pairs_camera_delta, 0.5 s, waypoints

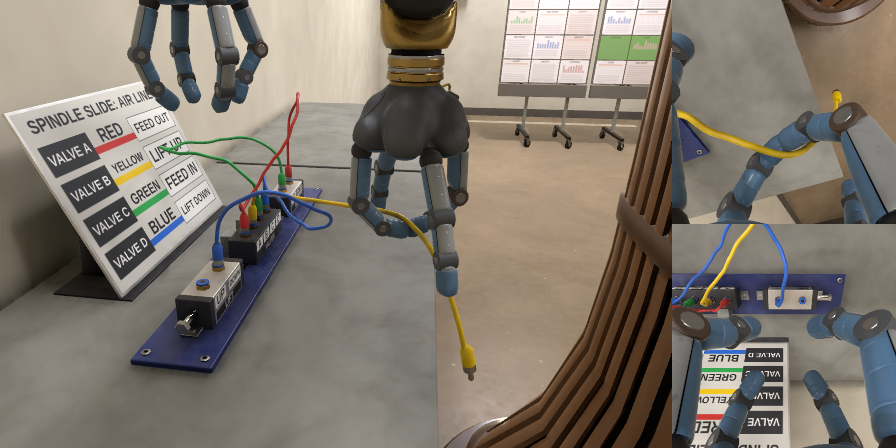R -170 -170 674, 0 93 38, -81 22 -54, 70, tips 0 -44 179, 45 0 179, 0 45 179, -45 0 179. L 85 15 622, 0 93 38, 98 -9 20, 0, tips 0 6 161, 115 0 177, 0 -6 161, -118 0 177. Base. Camera 414, 0 -93 -38

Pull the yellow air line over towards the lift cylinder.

R: position x=+0 y=+0 z=+0 grip=+1 thumb thumb_x=+0 thumb_y=+1 thumb_z=+0 index index_x=+0 index_y=+0 index_z=+0 middle middle_x=+0 middle_y=+0 middle_z=+0 ring ring_x=-1 ring_y=+0 ring_z=+0 | L: position x=-49 y=+19 z=-53 rotation rx=+0.1 ry=+6.8 rz=+2.9 thumb thumb_x=+0 thumb_y=-17 thumb_z=-17 index index_x=+1 index_y=+0 index_z=-1 middle middle_x=+0 middle_y=+28 middle_z=-28 ring ring_x=+1 ring_y=+0 ring_z=+0 | base forward=+0 left=+0 turn_left=+0.0
